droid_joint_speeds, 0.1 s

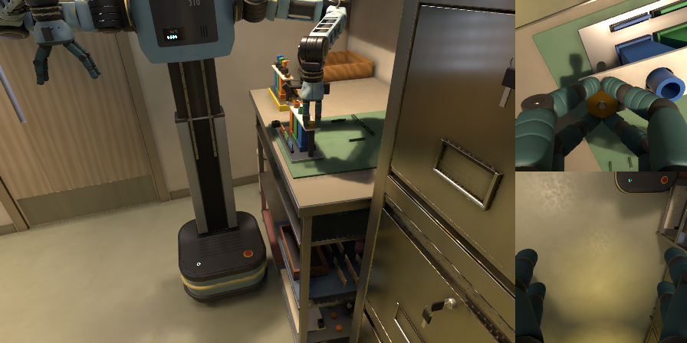R joints 101 94 -77 136 -73 107 134, 303 -329 1209, 0 0 -100, 0 100 0, 112, tips 19 -66 131, 19 66 131, -19 66 131, -19 -66 131. L joints 49 81 -66 120 -104 79 -163, 377 334 1003, 0 1 -100, -92 39 1, 1, tips 19 8 130, 19 -9 131, -19 -7 130, -19 9 131. Torso joints 840. Base. Camera 1253 -18 1402, -84 16 -52, 22 97 -6

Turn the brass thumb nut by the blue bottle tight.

[0.00, 0.00, 0.00, 0.00, 0.00, 0.00, 0.00, 0.00, 0.000, 0.000, 0.000, 0.000, 0.000, 0.000, 0.000, 0.000, 0.000, 0.000, 0.000, 0.000, 0.00, 0.00, 0.00, 0.00, 0.00, 0.00, 0.00, 0.99, 0.000, 0.000, 0.000, 0.000, 0.000, 0.000, 0.000, 0.000, 0.000, 0.000, 0.000, 0.000, 0.000, 0.000, 0.000, 0.00]
